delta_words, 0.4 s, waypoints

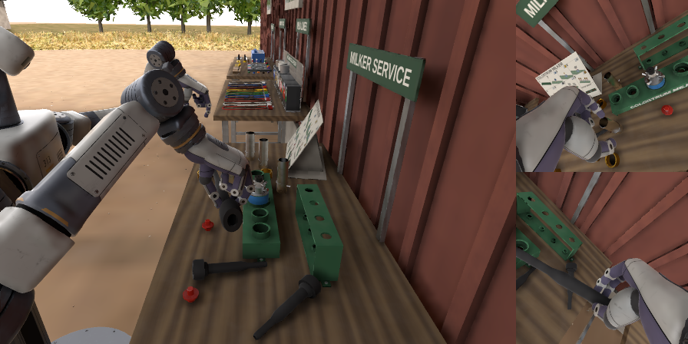R -54 303 513, 1 100 1, 97 -1 24, 12, tips 14 33 123, 24 60 124, 5 60 124, -10 43 56, -22 42 51. L -205 304 1105, 0 100 0, -97 0 -23, 24, tips 15 -20 124, 15 -74 126, 6 -43 74, -10 -41 66, -21 -39 60. Base. Camera 641, 1 43 90, 100 -1 0

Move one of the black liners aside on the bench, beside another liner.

R right 72 down 94 away 98 tipnear 5 cw 5 tipright 8 close 12t507533484i497485493m500484492r500500500l501499500 L right 0t501500500i500500500m500500500r500500500l500500500
